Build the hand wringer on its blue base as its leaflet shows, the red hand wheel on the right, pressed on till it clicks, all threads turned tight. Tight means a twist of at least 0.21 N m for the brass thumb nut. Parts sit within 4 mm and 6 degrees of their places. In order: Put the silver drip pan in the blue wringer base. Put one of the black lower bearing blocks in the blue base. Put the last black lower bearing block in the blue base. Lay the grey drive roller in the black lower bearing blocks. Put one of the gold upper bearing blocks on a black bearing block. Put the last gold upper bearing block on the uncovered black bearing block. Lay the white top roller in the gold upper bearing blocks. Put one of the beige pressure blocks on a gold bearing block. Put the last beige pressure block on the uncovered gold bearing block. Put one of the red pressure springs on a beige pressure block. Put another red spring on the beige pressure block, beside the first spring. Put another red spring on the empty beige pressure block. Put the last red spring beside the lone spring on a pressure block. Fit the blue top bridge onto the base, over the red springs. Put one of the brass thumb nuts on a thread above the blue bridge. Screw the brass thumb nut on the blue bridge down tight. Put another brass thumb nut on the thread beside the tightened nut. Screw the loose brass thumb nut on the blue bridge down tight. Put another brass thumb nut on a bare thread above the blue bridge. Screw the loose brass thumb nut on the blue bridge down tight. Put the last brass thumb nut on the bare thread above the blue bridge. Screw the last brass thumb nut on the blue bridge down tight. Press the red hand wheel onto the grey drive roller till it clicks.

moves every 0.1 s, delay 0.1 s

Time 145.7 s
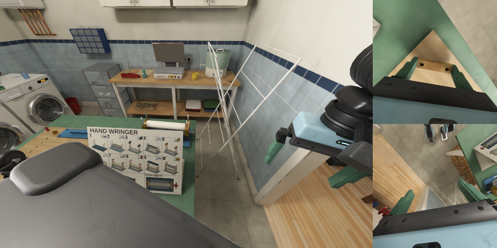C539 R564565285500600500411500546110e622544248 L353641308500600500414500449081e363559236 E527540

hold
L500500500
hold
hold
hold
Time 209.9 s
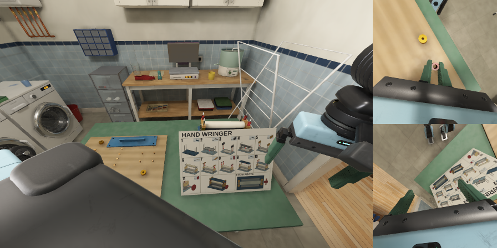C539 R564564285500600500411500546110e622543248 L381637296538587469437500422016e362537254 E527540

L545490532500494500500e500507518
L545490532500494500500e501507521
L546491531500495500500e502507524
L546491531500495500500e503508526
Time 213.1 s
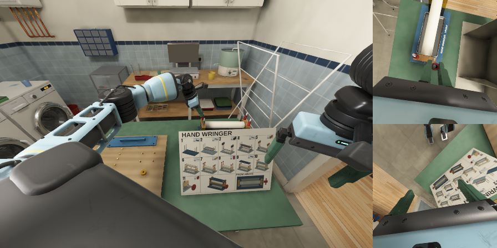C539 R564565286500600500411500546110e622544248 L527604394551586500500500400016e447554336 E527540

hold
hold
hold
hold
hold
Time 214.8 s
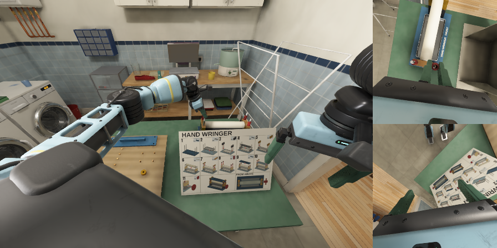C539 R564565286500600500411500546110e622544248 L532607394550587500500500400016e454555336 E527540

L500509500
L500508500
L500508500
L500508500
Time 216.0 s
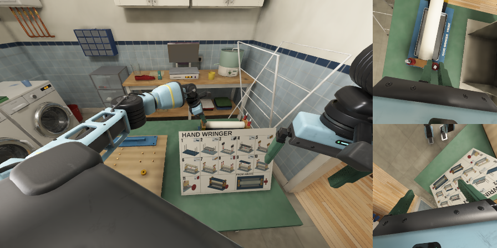C539 R564565286500600500411500546110e622544248 L532616394550587500500500400016e455559335 E527540

L500511500
L500508500
hold
L500502500500500500513
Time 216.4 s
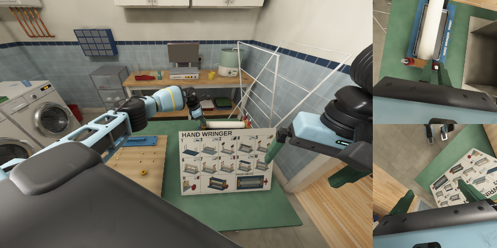C539 R564565286500600500411500546110e622544248 L532620394550587500500500400016e456562335 E527540

hold
L500500500
hold
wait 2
L494492500500500499500
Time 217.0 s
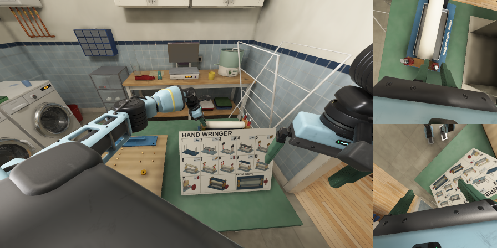C539 R564565286500600500411500546110e622544248 L532621394550587500500500400029e456562335 E527540

L486486500500500498503
L471488501500500500500
L457497501499500503500
L449506501499499507500
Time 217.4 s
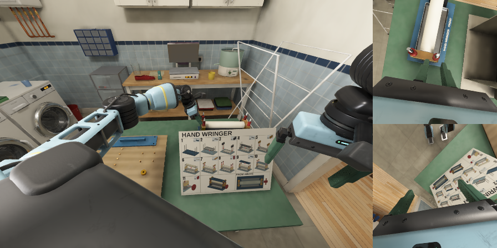C539 R564565286500600500411500546110e622544248 L523616394550587501500501400030e447560336 E527540

L447512501499499509500
L448515500499499510500e471495498
L448515500500499510500
L448514499500499509500
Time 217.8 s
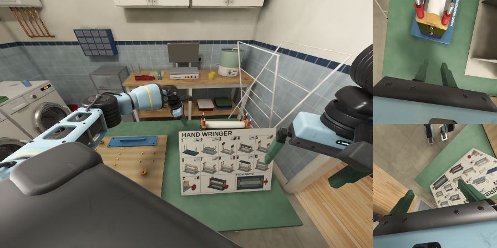C539 R564565285500600500411500546110e622544248 L498622395537593501502500400032e430558335 E527540

L447514497499500508500
L447515496499500508500
L447514496499499508500
L448512496499499507500
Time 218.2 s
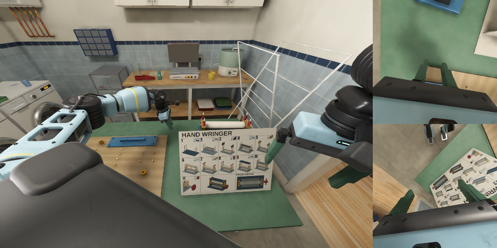C539 R564564285500600500411500546110e622544248 L475628394526597501503500400032e417558331 E527540

L448512495499499506500
L448512495500499506500
L448512495500500506500
L448512494499500506500
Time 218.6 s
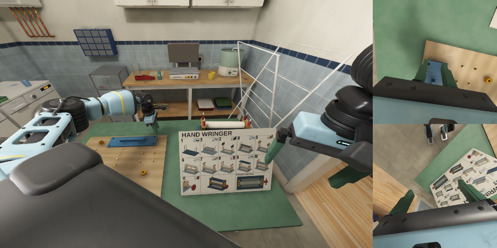C539 R564564285500600500411500546110e622544248 L453633392517599501504500400032e406558326 E527540

L448512494499499506500
L448512494500499506500
L448512494500500507500e484497490
L451512495499500507500
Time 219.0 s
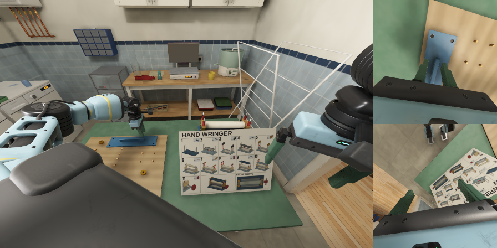C539 R564564285500600500411500546110e622544248 L433638389509600500505500400032e399559323 E527540

L457510496499499506500
L468510496499499505500
L480506498500500503500
L490503499
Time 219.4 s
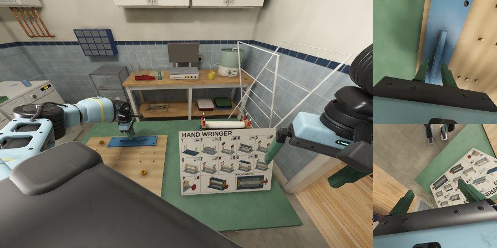C539 R564565286500600500411500546110e623544248 L417643388501600499506499400032e396559320 E527540

hold
hold
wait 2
L504506499501500500500
L508513497502500499500
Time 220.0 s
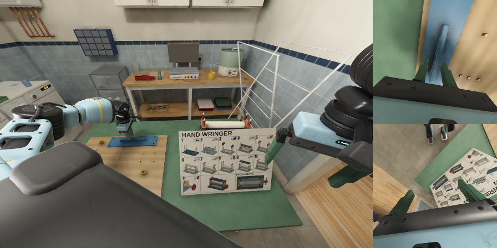C539 R564565286500600500411500546110e622544248 L415643388500600500506499400032e395559319 E527540

L506516497
L502513499
L500508500
hold
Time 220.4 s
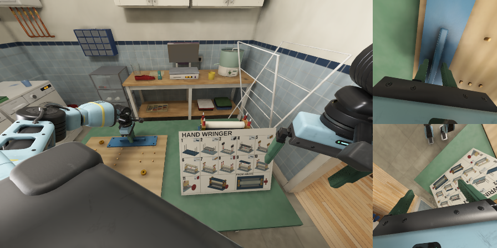C539 R564565286500600500411500546110e622544248 L417649387501600501506501400032e396561320 E527540

hold
L500500500500500500475
hold
hold
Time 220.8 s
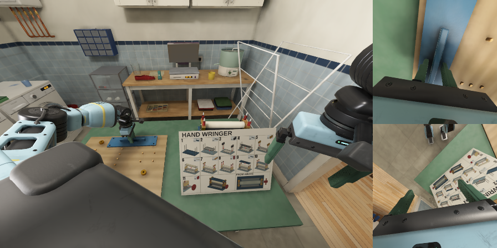C539 R564565286500600500411500546110e622544248 L417650387501600501506501400029e396561320 E527540

hold
L500498500
L500490500
L500478500
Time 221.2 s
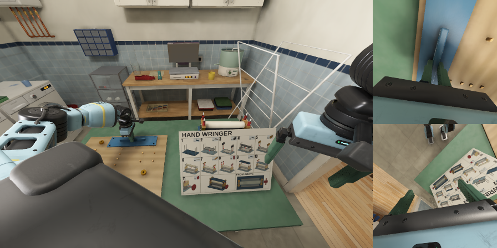C539 R564565286500600500411500546110e623544248 L417649387501600501506501400014e395561319 E527540

L501462501
L501451500500499500500
L501445500
L501445500
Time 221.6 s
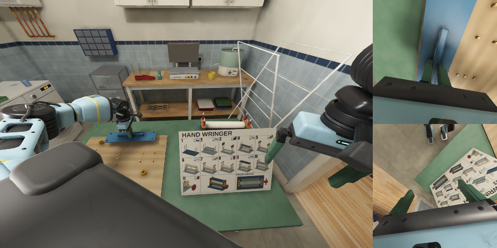C539 R564565286500600500411500546110e623543248 L417636387501600501506501400014e392556317 E527540

L501446501
L501446501
L501448501
L501453500e499486500
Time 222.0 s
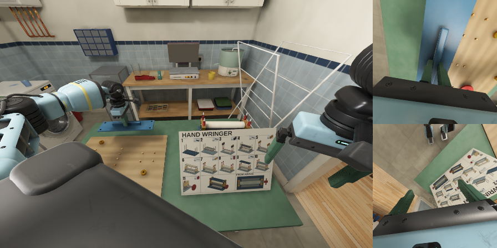C539 R564565286500600500411500546110e623544248 L417613387501600501506501400014e388550315 E527540

L501465500
L501476500
L500488500
L500495500
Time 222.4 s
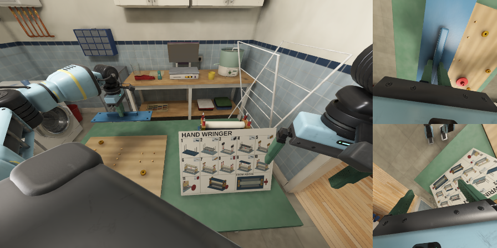C539 R564564285500600500411500546110e622543247 L417597387501600501506501400014e388545314 E527540

hold
hold
B501499500
B503496499
B505492498
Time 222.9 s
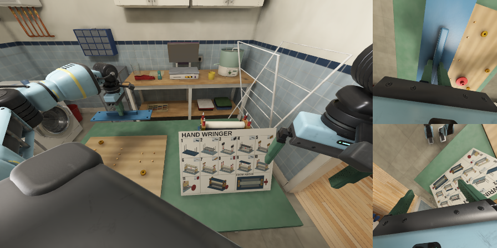C539 R564564285500600500411500546110e623543248 L417597387501600501506501400014e388545314 E527540

B508488497
B511484497
B514480496
B516477495
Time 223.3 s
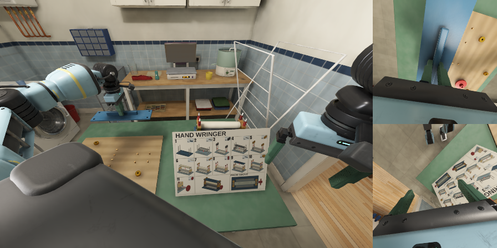C539 R564564285500600500411500546110e621543248 L417597387501600501506501400014e387545314 E527540

B519474494
B521470494
B522467493
B523466492
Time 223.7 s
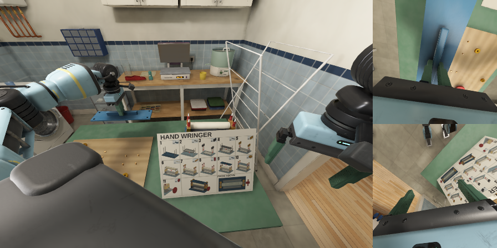C539 R564564285500600500411500546110e623543247 L417597387501600501506501400014e388545314 E527540

B525464492
B526463492
B527462492
B527461491
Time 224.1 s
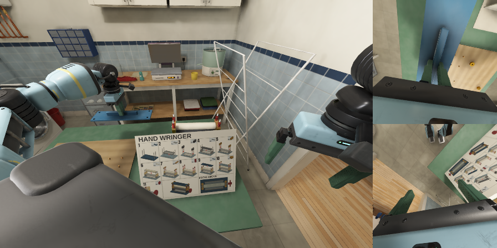C539 R564564285500600500411500546110e623543247 L417597387501600501506501400014e388545314 E527540

B527461491
B526461492
B526462492
B525464492
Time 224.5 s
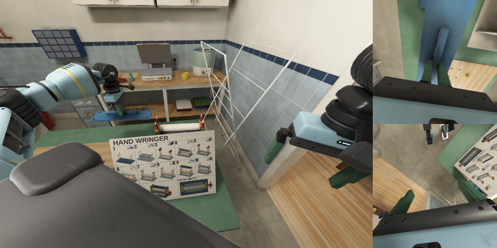C539 R564564285500600500411500546110e620543247 L417597387501600501506501400014e385545313 E527540

B524466492
B523468493
B521470494
B519473494
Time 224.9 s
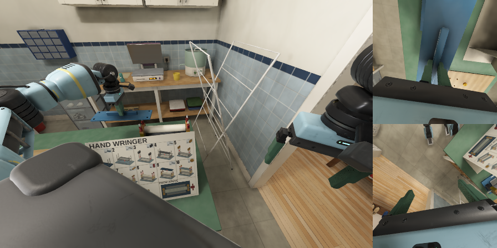C539 R564564285500600500411500546110e620543247 L417597387501600501506501400014e386545313 E527540

B516476495
B514480496
B511484497
B509488497
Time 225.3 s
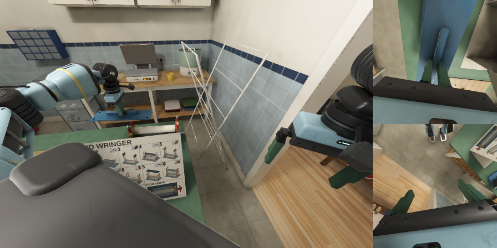C539 R564564285500600500411500546110e621543247 L417597387501600501506501400014e386545314 E527540

B506491498
hold
hold
hold
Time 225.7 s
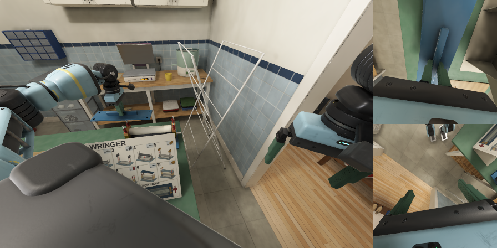C539 R564564285500600500411500545110e622543247 L417597387501600501506501400014e387545314 E527540

hold
hold
hold
hold
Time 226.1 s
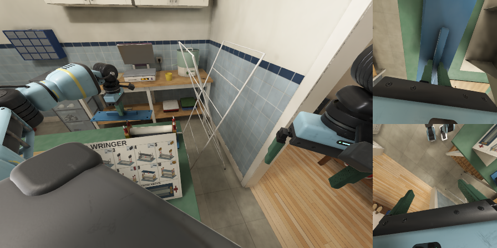C539 R564564285500600500411500546110e622543247 L417597387501600501506501400014e388545314 E527540

hold
L501498500
L508499501
L518500503
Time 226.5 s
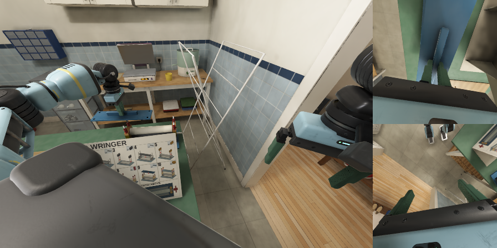C539 R564564285500600500411500546110e623543247 L418597387501600501506501400014e388545314 E527540

L529502505
L537504507500499500500
L542506508500498501500
L544506508500498501500
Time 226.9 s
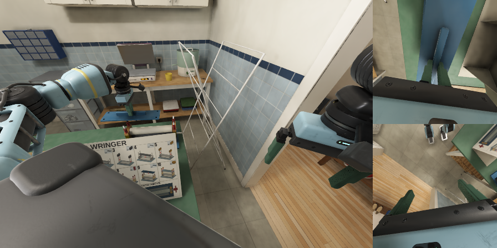C539 R564564285500600500411500546110e622543248 L431599389501600501507501400014e393546319 E527540

L541505507500498500500
L535504505500498500500
L525502504500498500500
L516501503
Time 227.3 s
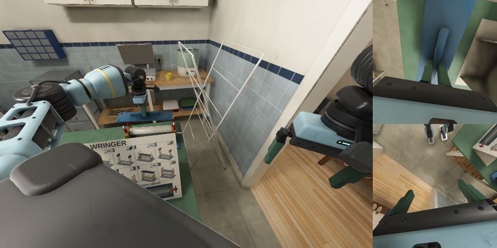C539 R564564285500600500411500546110e622543247 L448602392500600500511500401014e406547327 E527540

L508500501
hold
hold
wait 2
L501500495
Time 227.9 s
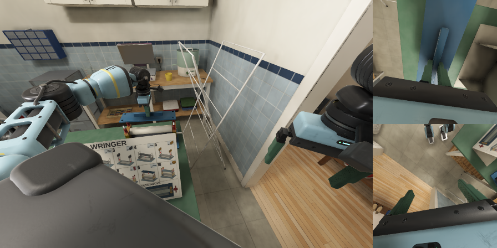C539 R564564285500600500411500546110e622543247 L450603393500600500511500401014e407547327 E527540

L501503491500499500500
L501503491
L501502493500500499500
L501503496
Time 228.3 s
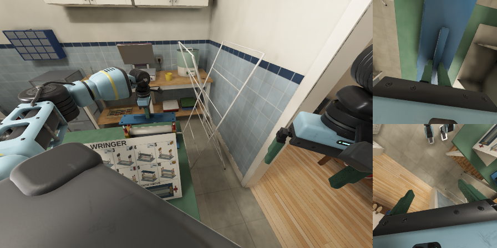C539 R564564285500600500411500546110e622543247 L451605390500600500512500401014e405547326 E527540

L500505499
L500506500
L501506500
L500506499
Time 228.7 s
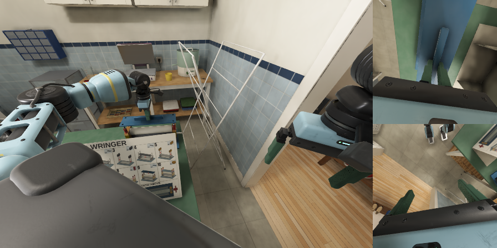C539 R564564285500600500411500546110e622543247 L451607389501600500512500401014e404548326 E527540

L500504499
L500502500
hold
hold
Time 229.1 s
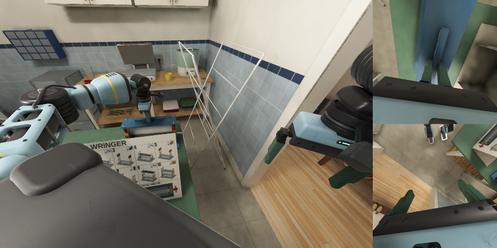C539 R564564285500600500411500546110e622543247 L451610389501600500512500401014e405549326 E527540

hold
hold
L500497499
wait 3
L500499500
L500500500501500500500
L500501500
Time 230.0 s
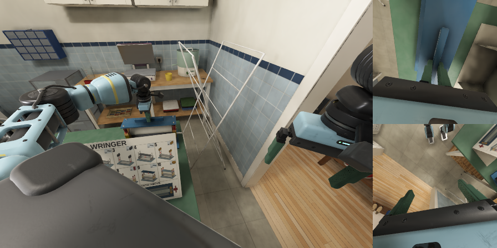C539 R564564285500600500411500546110e622543247 L451610389501600500512500401014e405549326 E527540

L500502499
L500502499
L500502499
L500500500
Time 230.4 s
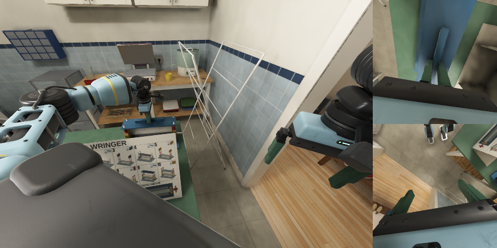C539 R564564285500600500411500546110e622543247 L451612389501600501512501401014e404550326 E527540

hold
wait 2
L501499500
L501503500500500500518
hold
